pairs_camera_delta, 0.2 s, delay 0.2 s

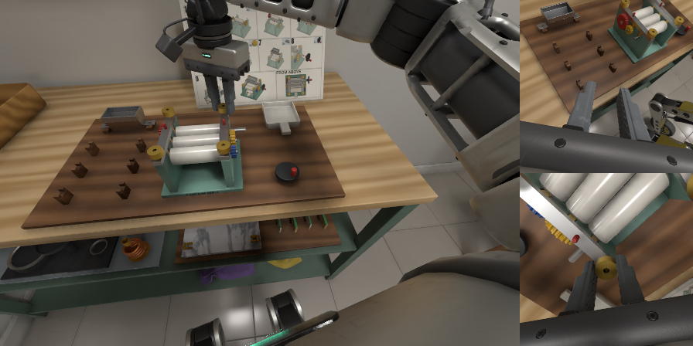R -78 -143 429, 0 64 77, -91 -32 27, 24. L -414 -8 173, 46 -6 89, 81 45 -38, 26. Base. Head -19 50. Camera 1167, 0 -64 -77

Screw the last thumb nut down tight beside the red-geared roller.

R: position x=+0 y=+0 z=+0 rotation rx=+0.1 ry=+33.1 rz=+38.3 grip=-24 | L: position x=+0 y=+0 z=+0 | base forward=+0 left=+0 turn_left=+0.0 | head pan=+0.2 tilt=+0.0
